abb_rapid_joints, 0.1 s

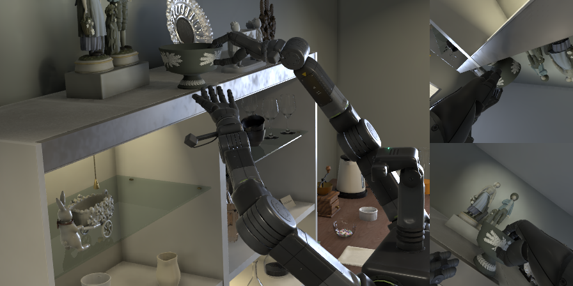R joints 144 10 -81 31 -104 54 -160, 568 -121 1761, 83 13 -54, 53 9 84, 8, tips 15 42 122, 21 72 125, 4 58 125, -12 64 121, -27 79 109. L joints 142 28 -106 83 -38 -20 -10, 497 26 1743, 19 -23 95, -61 73 30, 30, tips 55 -104 74, 27 -143 97, 5 -154 102, -17 -145 98, -40 -123 85. Torso joints 384. Camera -377 1616 2008, 47 -85 -24, -88 -47 -4
T_ROB_R: MoveAbsJ [144.3,10.0,-80.6,31.2,-103.6,54.1,-160.2], vmax, fine, tool0;
T_ROB_R: g_MoveTo 7.7;
T_ROB_R: Set_thumb [15.2,42.2,121.8];
T_ROB_R: Set_index [20.7,72.0,124.7];
T_ROB_R: Set_middle [3.8,57.9,125.0];
T_ROB_R: Set_ring [-12.3,63.8,120.9];
T_ROB_R: Set_little [-27.4,79.4,108.8];
T_ROB_L: MoveAbsJ [141.8,28.2,-106.4,82.6,-38.3,-20.3,-10.0], vmax, fine, tool0;
T_ROB_L: g_MoveTo 29.7;
T_ROB_L: Set_thumb [55.5,-103.8,74.2];
T_ROB_L: Set_index [26.9,-143.2,96.9];
T_ROB_L: Set_middle [4.7,-153.7,101.7];
T_ROB_L: Set_ring [-17.3,-144.7,97.8];
T_ROB_L: Set_little [-39.7,-123.1,84.9];
Set_torso [384.4];

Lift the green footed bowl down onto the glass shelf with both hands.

T_ROB_R: MoveAbsJ [146.3,8.8,-79.7,28.3,-101.3,59.3,-163.3], vmax, fine, tool0;
T_ROB_R: g_MoveTo 0.0;
T_ROB_R: Set_thumb [14.3,43.4,121.3];
T_ROB_R: Set_index [20.7,71.1,124.7];
T_ROB_R: Set_middle [4.0,53.3,123.1];
T_ROB_R: Set_ring [-12.4,63.7,120.9];
T_ROB_R: Set_little [-27.4,77.8,108.8];
T_ROB_L: MoveAbsJ [141.6,28.1,-106.4,82.4,-38.4,-20.2,-10.0], vmax, fine, tool0;
T_ROB_L: Set_index [26.5,-142.7,97.3];
T_ROB_L: Set_middle [4.8,-153.1,102.4];
T_ROB_L: Set_ring [-17.2,-144.7,97.9];
T_ROB_L: Set_little [-39.6,-122.6,85.2];
